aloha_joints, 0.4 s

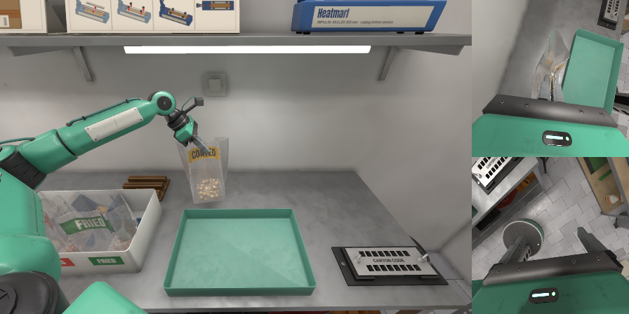R joints 110 101 -79 133 103 -108 33, 331 -467 1127, 15 -1 -99, 1 -100 1, 110. L joints 81 73 -70 101 106 -72 -31, 602 384 1077, 31 -46 -83, -84 -55 -1, 3. Torso joints 630. Base. Head 26 34. Camera 133 38 1439, 74 36 -57, 44 -90 0
[1.419, 1.278, -1.226, 1.758, 1.855, -1.255, -0.542, 0.03, 1.913, 1.760, -1.376, 2.324, 1.804, -1.879, 0.584, 1.00, 0.630, 0.000, 0.000, 0.000, 0.451, 0.601]

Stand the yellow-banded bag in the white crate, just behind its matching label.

[1.488, 1.350, -1.149, 1.912, 1.913, -1.348, -0.418, 0.05, 1.913, 1.761, -1.376, 2.324, 1.804, -1.879, 0.584, 1.00, 0.630, 0.000, 0.000, 0.000, 0.451, 0.601]
